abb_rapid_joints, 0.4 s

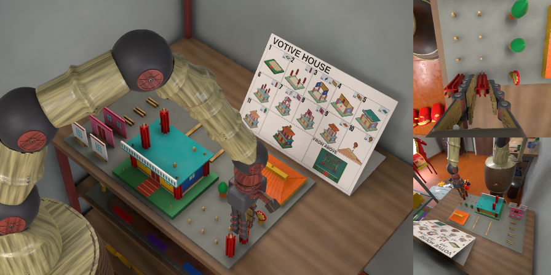R joints 32 22 39 92 0 27 -118, 478 -276 80, 0 0 -100, 100 -7 0, 23. Torso joints 257. Base. Camera -306 -777 1461, 52 41 -75, 62 -78 0
MoveAbsJ [31.8,21.6,39.2,92.3,0.1,26.7,-118.1], vmax, fine, tool0;
g_MoveTo 23.0;
Set_torso [257.4];
Set_base [0.0,0.0,0.0];

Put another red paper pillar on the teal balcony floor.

MoveAbsJ [31.8,21.3,39.0,92.3,0.1,27.1,-118.1], vmax, fine, tool0;
g_MoveTo 18.6;
Set_base [0.3,0.1,0.0];
